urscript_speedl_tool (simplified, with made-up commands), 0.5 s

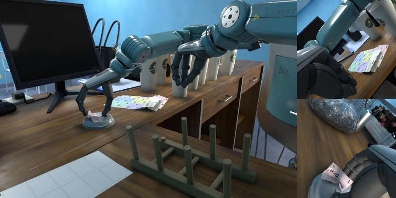R -159 245 637, -11 99 -8, -98 -12 -13, 39, tips 16 21 124, 21 75 124, 4 74 125. L 94 139 597, -20 94 27, 56 34 -75, 0, tips 13 -38 125, 21 -48 125, 4 -51 126. Camera 1242, 0 30 95, 100 0 0

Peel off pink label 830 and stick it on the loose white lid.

right: speedl(in_tool([0.002, 0.012, 0.000, 0.00, 0.00, 0.00]), a=5)
right: rq_move(159)
right: set_thumb([-0.002, 0.005, 0.003])
right: set_index([0.000, -0.007, 0.002])
right: set_middle([0.000, -0.004, 0.002])
left: speedl(in_tool([0.000, 0.000, 0.000, 0.00, 0.00, 0.00]), a=5)
left: rq_move(255)
left: set_thumb([0.000, 0.000, 0.000])
left: set_index([-0.001, 0.004, -0.003])
left: set_middle([0.000, 0.002, -0.002])
